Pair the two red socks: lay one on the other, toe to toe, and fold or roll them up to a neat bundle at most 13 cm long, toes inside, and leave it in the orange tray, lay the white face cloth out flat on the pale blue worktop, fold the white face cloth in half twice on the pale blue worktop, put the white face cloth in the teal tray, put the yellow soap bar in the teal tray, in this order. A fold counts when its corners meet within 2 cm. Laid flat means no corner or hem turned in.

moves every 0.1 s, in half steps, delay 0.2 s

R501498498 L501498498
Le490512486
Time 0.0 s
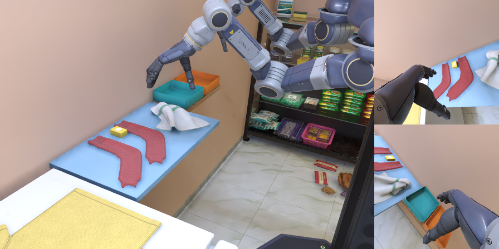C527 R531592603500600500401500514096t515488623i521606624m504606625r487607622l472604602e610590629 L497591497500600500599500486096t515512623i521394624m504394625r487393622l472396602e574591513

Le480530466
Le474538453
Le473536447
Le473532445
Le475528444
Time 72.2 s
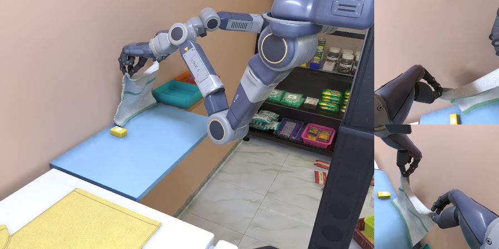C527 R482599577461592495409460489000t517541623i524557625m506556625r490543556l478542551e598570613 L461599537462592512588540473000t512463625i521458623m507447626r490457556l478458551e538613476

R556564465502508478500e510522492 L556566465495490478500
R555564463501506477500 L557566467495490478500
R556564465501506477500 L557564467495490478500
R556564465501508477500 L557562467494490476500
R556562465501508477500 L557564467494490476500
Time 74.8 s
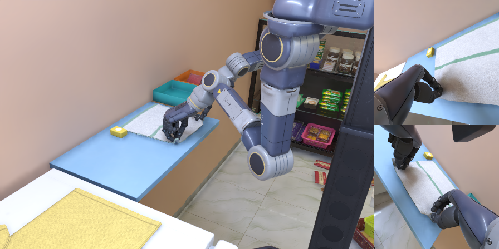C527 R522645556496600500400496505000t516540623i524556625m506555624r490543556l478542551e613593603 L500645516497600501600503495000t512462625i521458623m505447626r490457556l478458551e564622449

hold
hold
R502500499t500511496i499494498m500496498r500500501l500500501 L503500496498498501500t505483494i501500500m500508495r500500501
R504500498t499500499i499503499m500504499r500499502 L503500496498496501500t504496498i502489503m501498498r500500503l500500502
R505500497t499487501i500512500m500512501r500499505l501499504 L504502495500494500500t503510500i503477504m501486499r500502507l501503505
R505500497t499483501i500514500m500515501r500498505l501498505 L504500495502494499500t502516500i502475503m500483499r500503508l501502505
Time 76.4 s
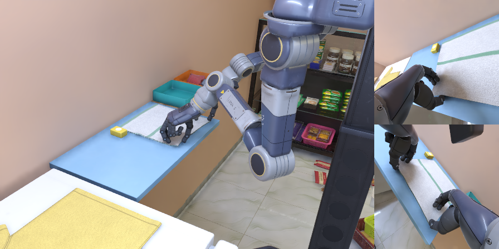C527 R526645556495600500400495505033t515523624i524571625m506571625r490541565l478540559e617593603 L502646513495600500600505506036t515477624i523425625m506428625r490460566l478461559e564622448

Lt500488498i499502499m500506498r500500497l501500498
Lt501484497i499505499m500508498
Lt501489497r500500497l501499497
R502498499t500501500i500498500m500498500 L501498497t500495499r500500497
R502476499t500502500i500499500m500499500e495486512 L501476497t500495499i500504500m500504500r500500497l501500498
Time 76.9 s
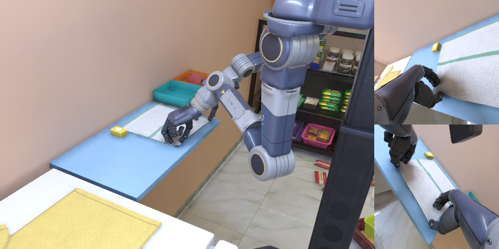C527 R526645556495600501400495505033t515523624i524571625m506571625r490540566l479539560e617593603 L502646513495600500600505508017t516465622i523431624m506435624r490460563l479461557e564622447

R502450499t501509499i499496500m500496499r500500498l500501498e489478517 L498450496t500497500r500500497l500500498
R499448507t501516497i499493499m500493498r500500497l500500497e490474519 L491448496500510500500t500500501i500501500m500502500r500500497l500500498
R496460518499498498500t499500500i500499500m500499500r500500501l500500501e494472519 L482460492500520500500t499513503i501498501m500494502r500500505l500501505
R492472527t499500500i500499500m500499500r500500501l500500501e499472519 L474474489499528498500
R490482533t499492502i501502501m500502502r500500502l500500502 L467482486499532498500t499511502
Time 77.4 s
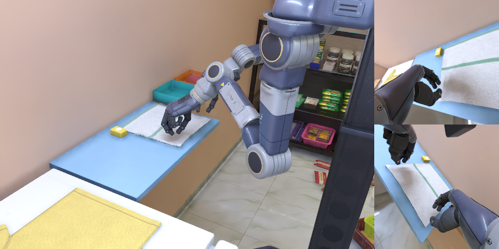C527 R526637558495600501400495505017t516534623i523566625m506566624r490540564l479539558e616589606 L501637512495600500600505502009t516461622i523435624m506439623r490460560l479460554e563622450

R491486534499498498500m500501501 L465486485499534498500
R491484537 L465486485499536498500
R492484536502498499500 L466486487500536500500
R492486536502498499500 L466486487500534500500
R492486536499498498500 L465484485500534500500
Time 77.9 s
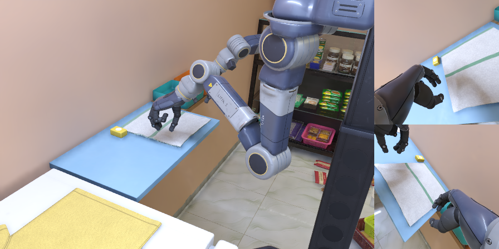C527 R523632567497600500400497503026t515527625i524567626m506568626r490540566l479539560e616581610 L491632509497600500596503471026t515474624i524433625m506433625r490460566l479461560e563622451

R490484535499498498500 L465484485499536498500
R490486535 L466486487499536498500
R491486534 L466486487499534498500
R492484536501498497500 L465486485500534500500
R492484536e495466512 L466484484500536500500
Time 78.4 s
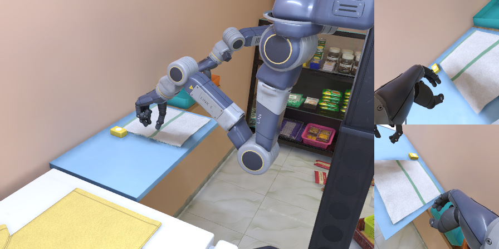C527 R520628578498600500400498502026t515527625i524567626m506568626r490540566l479539560e617574613 L482628506499600500581501441026t515474624i524433625m506433625r490460566l479461560e557622456

R491484534 L466486487499536498500
R491486534499498498500 L466486487499534498500
R495490523 L478490489500522500500
L493494495500508500500
hold
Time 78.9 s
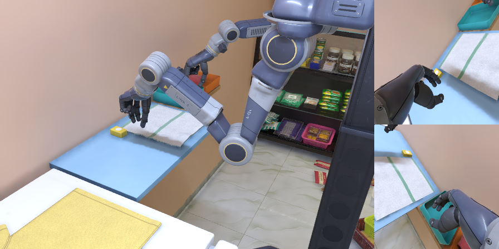C527 R517624588500600500400500500026t515527625i524567626m506568626r490540566l479539560e617567616 L472625502500600500558500418026t515474624i524433625m506433625r490460566l479461560e544619462

hold
hold
hold
R463512491501506497500t500497500i500503500m500503500 L487512534499494498500t500503500i500497500m500497500
R424522482500510496500 L474520569498490496500
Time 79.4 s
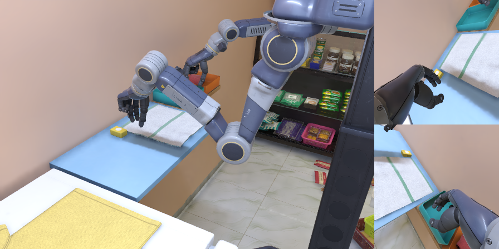C527 R517624588500600500400500500026t515527625i524567626m506568626r490540566l479539560e617566616 L472624502500600500556500417026t515474624i524433625m506433625r490460566l479461560e543618463

R408520477500512496500 L467518582496488497500i500497500m500497500
R408514477503514496500e393502483 L467512582496486497500
R415516478503514496500 L471514577497488499500
R421524480501512497500 L474524573497488499500
R425540479501512497500 L475540571497488499500
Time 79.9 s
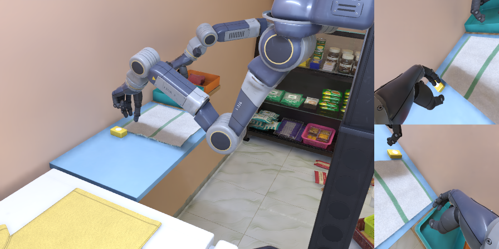C527 R496629583505600500401505510032t515524625i524570626m506571626r490540566l479539560e595569613 L464629521504600497564495423032t515476624i524430625m506430625r490460566l479461560e537615469

R433548482501510497500 L477548563497490499500
R460532490 L487532539500494500500
R489510497501502502500
R504498498
hold
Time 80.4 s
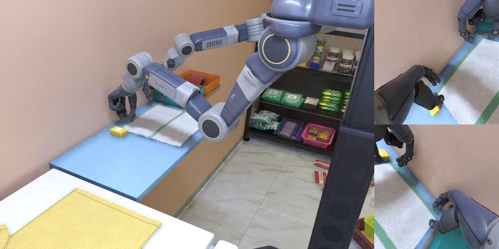C527 R480638580508600499402508518032t515524625i524570626m506571626r490540566l479539560e575572604 L458638536506600495570492429032t515477624i524430625m506430625r490460566l479461560e532610477

R502498499
hold
R497500499 L497502499
hold
hold
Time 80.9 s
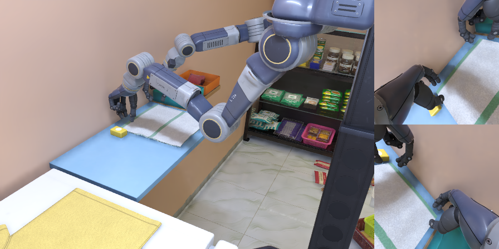C527 R480638580507600499402507518032t515524625i524570626m506571626r490540566l479539560e576573604 L458638536505600496570493429032t515477624i524430625m506430625r490460566l479461560e532611477

hold
R504518498e495504496 L502516499
R504536498498500501500e496512493 L502536499498500501500
R504536498 L503538496
R502526499 L501526497
R504514498 L502512499
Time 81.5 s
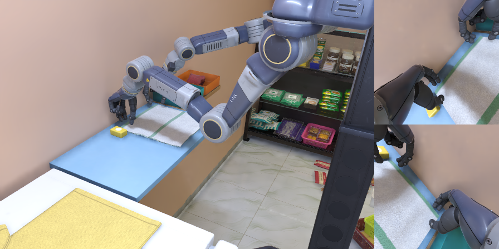C527 R480642579507600499402507518032t515524625i524570626m506571626r490540566l479539560e575574603 L458642536505600495570493429032t515477624i524430625m506430625r490460566l479461560e533611476

hold
hold
hold
Rt500506500i500495500m500495500 L504502498t500495500i500505500m500505500
R505502497
Rt500506500i500495500m500495500 L504502495t500495500
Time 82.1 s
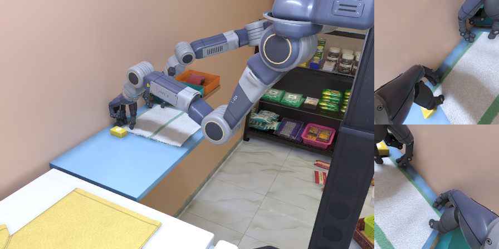C527 R480645579506600499402506518032t515524625i524570625m506571625r490540566l479539560e576576602 L458645536505600495570493429031t515477624i524430625m506430625r490460566l479461560e534612475

R507502496t500505500i500494500m500495500 L506502494t500496500i500505500m500505500
Rt500505500m500495500 Lt500496500i500505500
R507502496t500505500i500494500m500495500 L504502495t500496500i500505500m500505500
Rt500505500i500494500m500494500 L504502495t500496500i500505500m500505500
R506502499t500505500i500494500m500494500 L504502495t500496500i500505500m500505500
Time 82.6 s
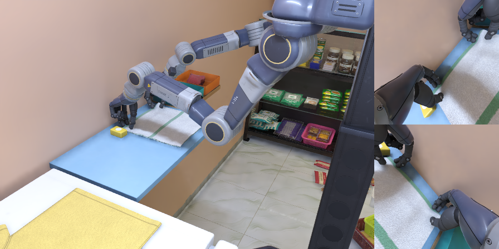C527 R481645579506600498402506518019t515531625i524564626m506564626r490540566l479539560e576576603 L458645535504600495570493429020t515471624i524436625m506436625r490460566l479461560e534612475

R506502499t500506500i500493500m500494500 L504502495t500496500i500506500m500505500
R506504499t500507499i499493499m500493499 L506502494t500495500i500506500m500505500
R508504498t500508499i499492499m500493499 Lt500495500i499507500m500505500
Rt500509499i499493499m500492499 L504502495t500495500i499507499m500506500
Rt500504499i499492499m500497499 Lt499495500i499508499m500506500
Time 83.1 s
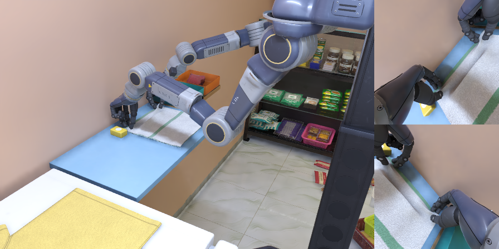C527 R481645579506600498402506518006t515536625i524556626m506558626r490540566l479539560e576576603 L459645535505600495570493429008t515466625i524442626m506442626r490460566l479461560e535612475

Rt500508497i499495498m499495497 Lt499494500i499508498m500506500
Rt500515495i498492497m499491496r500500498l500500498 Lt499493499m500507499
Rt501521493i497490496m499489495r500500497l501500497 Lt499494498i499504499m499504498
Rt501521493m499489495 Lt500488496i498506498m499507496r500500499l500500499
R506500499r500500497l501501497 L504500495t500482494i497509497m498509495r500500497l500500497
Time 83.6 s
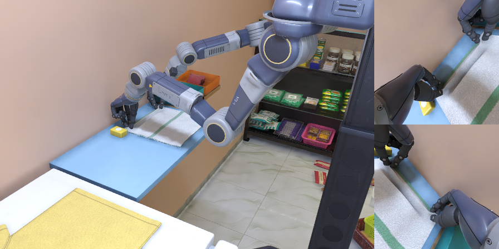C527 R482645578506600498402506518003t515536626i525553626m507556627r490540566l479539560e577576603 L460645535505600495570493429000t516462626i525448626m507448627r490460566l479461560e535613475

R516480491500500500500r500500497 L513480491501500502500t501481493i497510496m499510495l501500497
R526456486502500504500l501500498 L525458484505500504500r500500497
R536444483502500508500r500500497l500500498e530484522 L534446479506500506500r500500497l501499497
R539450479502500508500l500500498e529486520 L536450478506500506500t501487495i497507497r500500497
R525472487r500501497l500500498 L523470488r500500497
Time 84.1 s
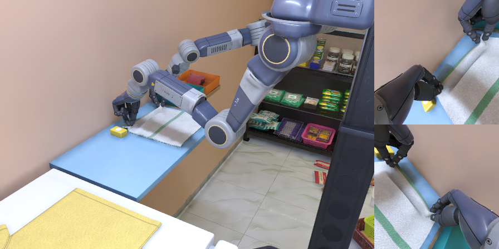C527 R484643577506600498402506518002t515538626i525553626m506555627r490540561l479540555e580575605 L461642534504600496570494429000t515456624i524452625m506452625r490460563l479461557e537614473

Rl500501498 L507492496r500500497l500500498
R497500499500500500500r500501498 Lt500498499i499500499m499499499r500499498l500499498
L499500498r499499501l500499500
Rr499501499l500501499 Lt500496499i499502499m499500499r499499503l500500502
Lt500495499m500502499r499498500l500499500
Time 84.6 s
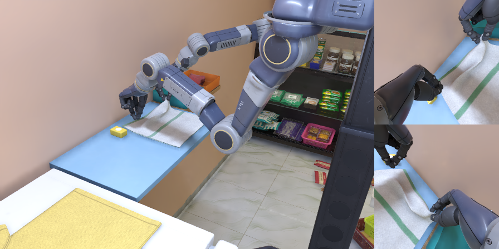C527 R489634575501600500402501518002t515538626i525553626m506555627r490541557l479541552e584574608 L467634531500600499570499429000t516456624i524451625m507452625r491460559l479460553e540616471

Rr500501499 Lt500497499i499503499m500502499r500499499l500500499
R504498498r500502499 L502498499t500499499i499502499m500501499r500500499l500500499
R505498497 L502498499r500501501l500501501
Lr500500502l501501502
Lt501498499m500501500
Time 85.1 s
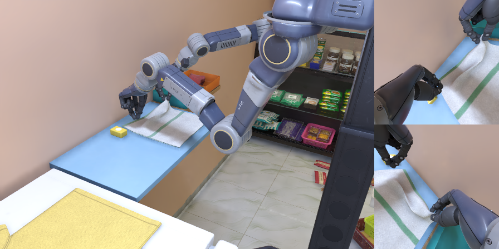C527 R490634574501600500402501518002t515538626i525553626m506555627r490542556l478542551e584574608 L467634531501600499570499429000t515455624i524449625m506450625r490458559l478459553e540616471

hold
hold
L497502506500502500500t500500499i500499500m500498500
L492506514500506500500t500509501i501492501m500490501r500500502l500500502
L490508515500506500500t500519501i501484501m500484501
L492508514500506500500t500521501i500484501m500481501
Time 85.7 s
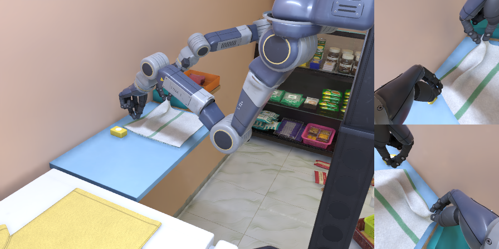C527 R490634574501600500402501518002t515538626i525553626m506555627r490543556l478542551e584574608 L467634531501600499570499428000t516456623i524449625m506450625r490459561l479460555e540616471

L490506515502508499500i500487500r500500502l500500502
L490506515500508500500i499493500r500500502
L490508515500506500500t500502500i499497499
L493510515501506502500m500500499r500501501
L494518510t499499500i499500499r500501501l500501501
